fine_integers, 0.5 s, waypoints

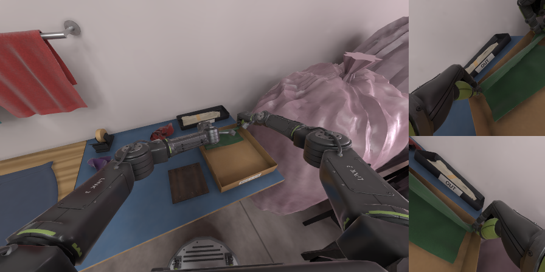R 730 -251 855, 27 8 -96, 88 39 28, 0, tips 8 43 123, 17 46 124, 6 45 62, -10 43 56, -22 42 51. L 650 -46 859, 27 7 -96, -96 -8 -28, 0, tips 8 -45 124, 17 -48 124, 6 -46 63, -10 -43 56, -22 -42 51. Base. Head -3 46. Camera 106 -6 1423, 69 -3 -72, -5 -100 0
73031,-25145,85461,16018,24635,3177,0,796,4268,12316,1746,4631,12393,609,4497,6234,-998,4319,5582,-2181,4166,5055,64990,-4560,85860,-21400,19459,-2224,0,772,-4546,12419,1749,-4752,12447,632,-4620,6279,-1045,-4270,5585,-2198,-4160,5051,0,0,0,-505,8044

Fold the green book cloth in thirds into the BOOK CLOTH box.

70050,-26216,83169,16221,24158,3471,0,1706,6211,11541,2018,3047,11585,609,4500,6226,-1010,4344,5571,-2141,4166,5051,62292,-5413,83558,-20932,19513,-2478,0,1667,-6801,11601,2132,-2734,11435,641,-4467,6279,-1067,-4295,5580,-2154,-4161,5037,-7,19,0,-515,8043
